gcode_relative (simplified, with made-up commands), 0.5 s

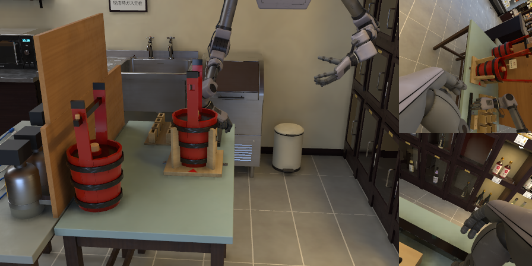R 261 -281 41, -24 0 -97, -1 100 0, 48, tips 15 15 124, 23 78 126, 5 78 125, -11 40 66, -27 38 59. L 278 163 362, -30 -95 -8, -72 17 67, 96, tips 15 12 123, 26 -105 124, 5 -106 125, -16 -106 122, -40 -102 103. Base. Camera 2235 -170 795, -93 -10 -37, -11 99 0

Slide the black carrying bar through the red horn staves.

T1 G91 G1 X0.1 Y0.9 Z-27.0 A0.0 B0.0 C0.0 S34.8
T1 M100 (thumb) -0.4 6.7 0.0
T1 M100 (index) -1.4 -9.4 0.0
T1 M100 (middle) 0.0 -8.7 0.0
